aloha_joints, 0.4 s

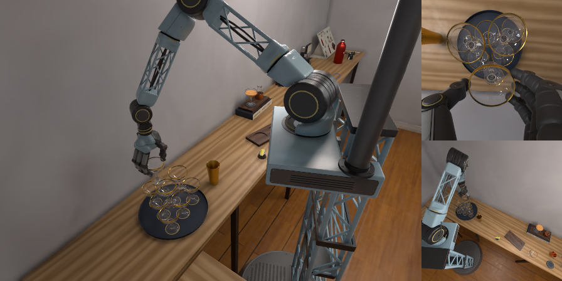R joints 24 54 28 107 -46 32 -29, 687 -19 290, -1 0 -100, 43 90 0, 88, tips 0 -58 176, 30 47 178, 0 54 178, -30 44 178. Torso joints 924. Camera 172 817 1072, 22 -79 -58, -97 -24 -5
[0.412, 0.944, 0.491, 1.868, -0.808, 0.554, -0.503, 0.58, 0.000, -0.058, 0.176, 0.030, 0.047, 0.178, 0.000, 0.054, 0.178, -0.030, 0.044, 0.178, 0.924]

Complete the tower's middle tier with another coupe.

[0.381, 0.985, 0.450, 1.856, -0.835, 0.508, -0.478, 0.48, 0.000, -0.047, 0.176, 0.030, 0.042, 0.178, 0.000, 0.043, 0.178, -0.030, 0.042, 0.178, 0.924]
